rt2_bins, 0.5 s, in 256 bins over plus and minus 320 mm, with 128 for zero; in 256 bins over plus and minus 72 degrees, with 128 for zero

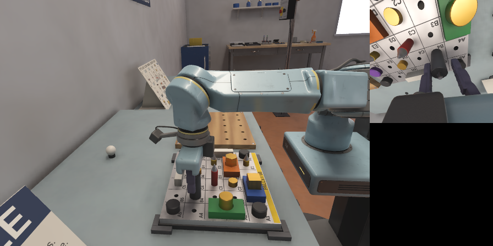R 530 401 55, 0 1 -100, 9 100 1, 36. Base. Camera 489 820 359, 12 -92 -38, -99 -12 -5

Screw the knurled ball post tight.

0 128 126 132 128 128 128 127 128 128 128
